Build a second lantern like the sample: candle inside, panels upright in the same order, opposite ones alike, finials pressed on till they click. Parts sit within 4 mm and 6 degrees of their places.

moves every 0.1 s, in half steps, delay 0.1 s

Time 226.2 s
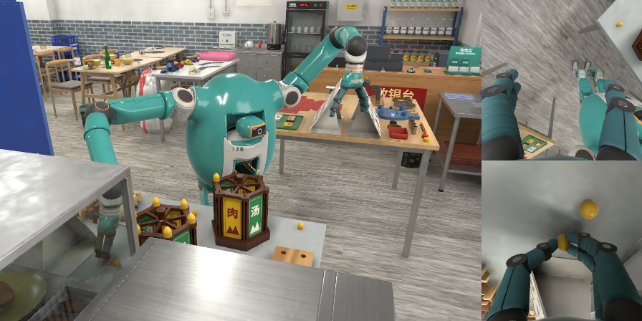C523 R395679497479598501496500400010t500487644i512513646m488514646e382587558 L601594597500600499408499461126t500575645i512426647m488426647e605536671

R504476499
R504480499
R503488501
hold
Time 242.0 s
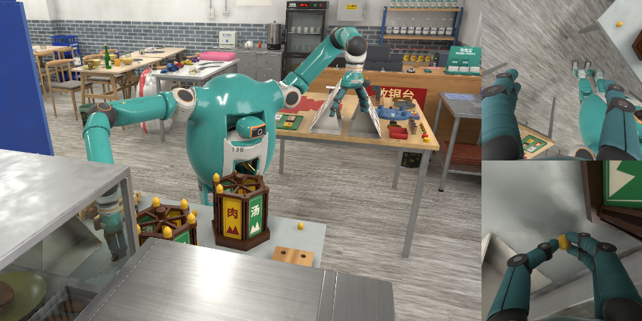C523 R405675488500600500563500423009t500488644i512513646m488515646e385589554 L601594597499600499408499461126t500575645i512426647m488426647e606537671

R500484500
R500464500
R500440500
R503422501
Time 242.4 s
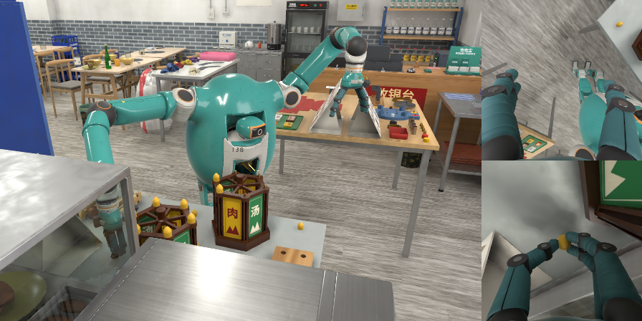C523 R405669487500600500563500422009t500488644i512513646m488515646e384585556 L601594597500600499408499461126t500575645i512426647m488426647e606537671

R500408500
R502400499499500498500e495460513
R503398501
R503398501
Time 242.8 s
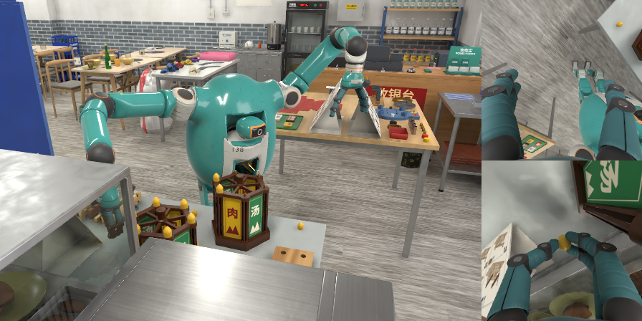C523 R405649487500600499563499422009t500488644i512513646m488515646e383577559 L601594597500600500408499461126t500575645i512426647m488426647e606537671

R504400502
R511410505499500498500
R539434512
R571458520t500529483i500472486m500473487
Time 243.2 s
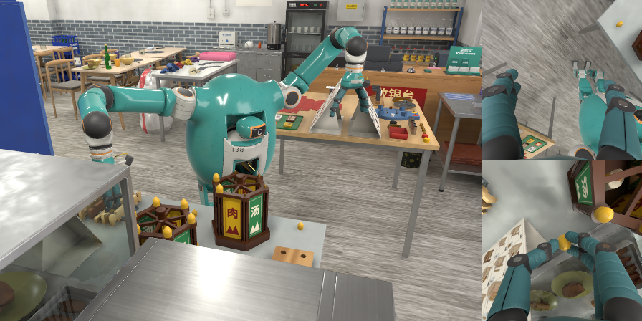C523 R407628488501600498563497422009t500488644i512513646m488515646e383573560 L601594597500600500408499461126t500575645i512426647m488426647e606537671

R591470523
R596476524499500498500
R597482526e521492481
R600486527e528492477
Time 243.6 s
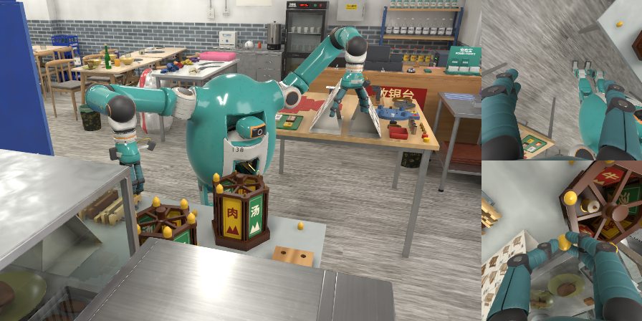C523 R427622493502600497563497422009t500488644i512513647m488515646e386572557 L602594597499600500408499461126t500575645i512426647m488426647e606537671

R600490527
R600494527501500497500
R599500525
R600500527499500498500
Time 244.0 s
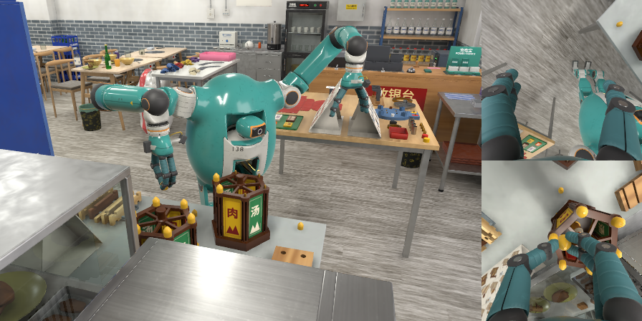C523 R449620499503600497563496422009t500488644i512513647m488515646e394572550 L601594597500600500408499461126t500575645i512426647m488426647e605536671

R600504527
R600506527499500498500e554500466
R598508528e558498468
R600508527
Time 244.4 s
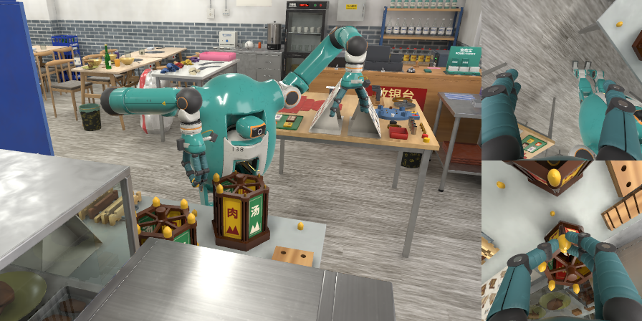C523 R471621504503600496563495422009t500488644i512513647m488515646e406573542 L601594597500600500408499461126t500575645i512426647m488426647e606537671

R599508525499500498500
R597514526
R588514523499500498500
R574516520
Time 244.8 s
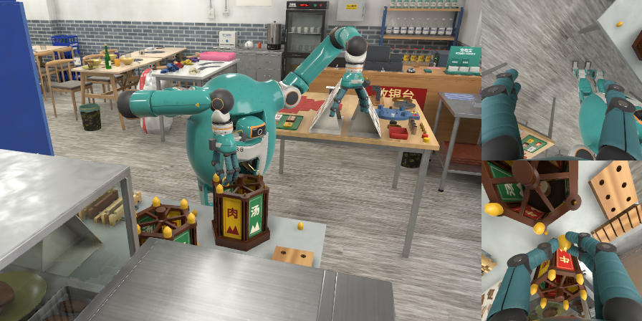C523 R493623510503600496563494423009t500488644i512513647m488515646e422574536 L601594597500600500408499461126t500575645i512426647m488426647e606537671

R548518514499500498500
R524520508
R509514503e504500499
hold
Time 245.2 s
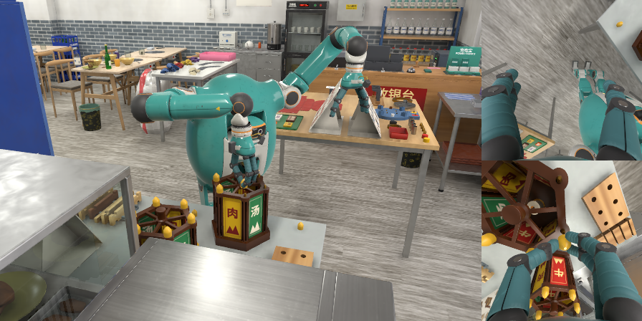C523 R502627512504600495563494423009t500488644i512513647m488515646e428576534 L601594597500600499408499461126t500575645i512426647m488426647e606537671

hold
hold
hold
R500504500
R501508502
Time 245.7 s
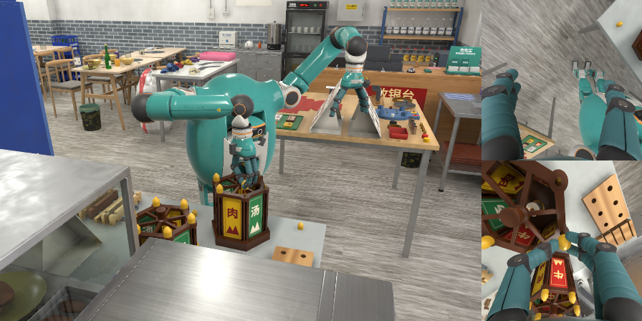C523 R502627512504600495563493423009t500488644i512513647m488515646e427576534 L601594597499600499408499461126t500575645i512426647m488426647e606537671

R501512502
R501512502
R500512500
R500510500
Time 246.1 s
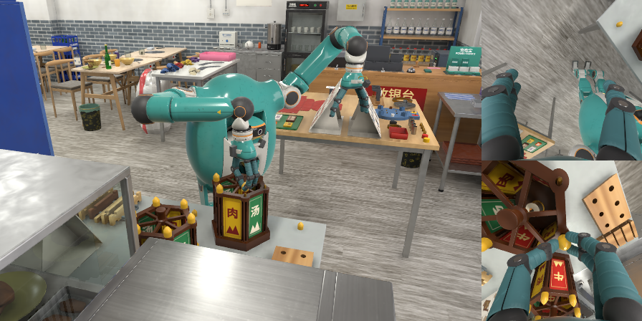C523 R502630513504600495563494423009t500488644i512513647m488515646e427577534 L601594597499600499408499461126t500575645i512426647m488426647e606537671

R500510500
R500510500
R500510500
R500510500
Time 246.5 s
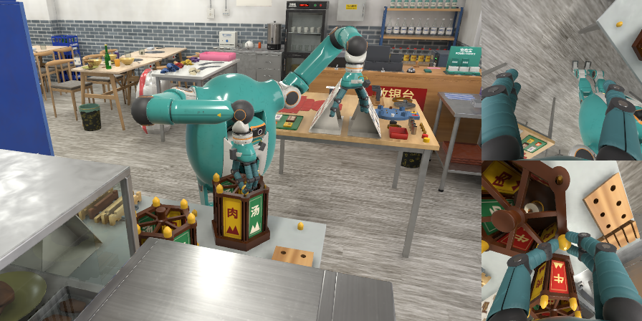C523 R502632512504600495563494423009t500488644i512513647m488515646e427578534 L601594597499600499408499461126t500575645i512426647m488426647e606537671

R500512500
R500510500
R500506500
hold
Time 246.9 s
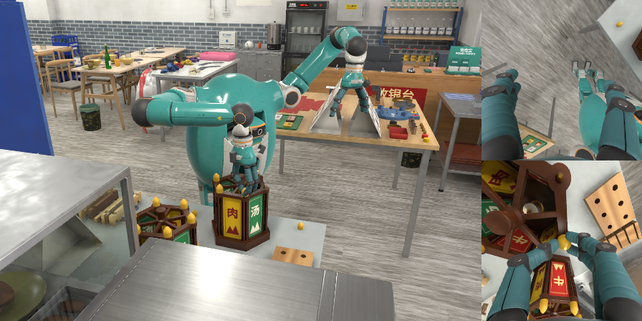C523 R502634512504600495563493423009t500488644i512513647m488515646e427579534 L601594597499600499408499461126t500575645i512426647m488426647e606537671

Rt500529484i500472485m500472486
hold
hold
R500508500
R500512500
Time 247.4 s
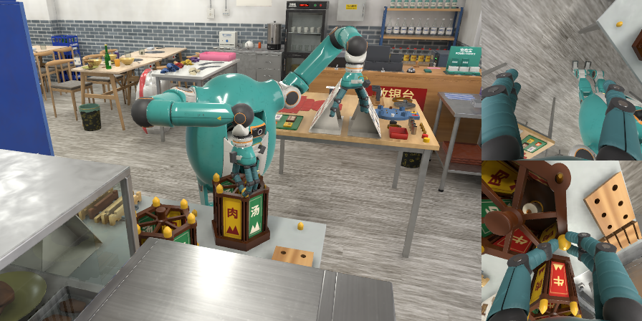C523 R502634512504600495563493423009t500488645i512513646m488514646e427579534 L601594597499600499408499461126t500575645i512426647m488426647e606537671

R498516501
R498520501
R499522498
Rt500531481i500474487m500475488
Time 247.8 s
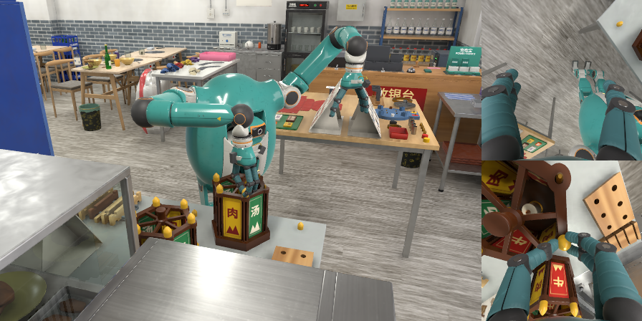C523 R503635512505600494563492423009t500488645i512513646m488514646e427579534 L601594597499600500408499461126t500575645i512426647m488426647e606537671

R497522499
R497520499
R497514499
R498506501
R498500501
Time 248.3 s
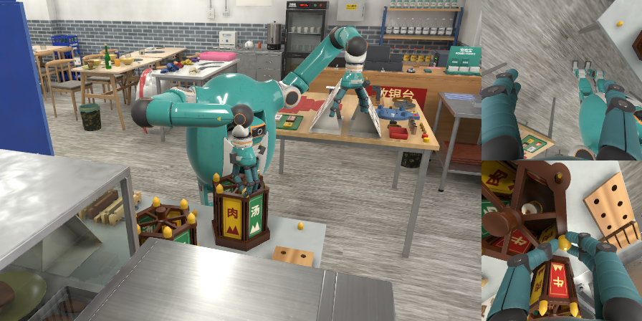C523 R502635512505600495563493423008t500489644i512513646m488515646e427579533 L601594597499600500408499461126t500575645i512426647m488426647e606537671

R497496499
R499496498
R500496500
hold
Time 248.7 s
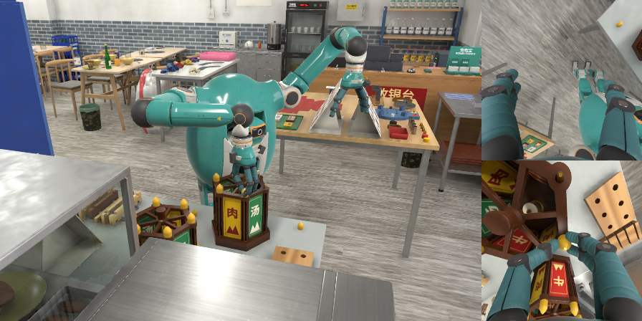C523 R502634512504600495563494423009t500488644i512513646m488515646e427579533 L601594597500600499408499461126t500575645i512426647m488426647e606537671

hold
hold
R500504500
R500506500
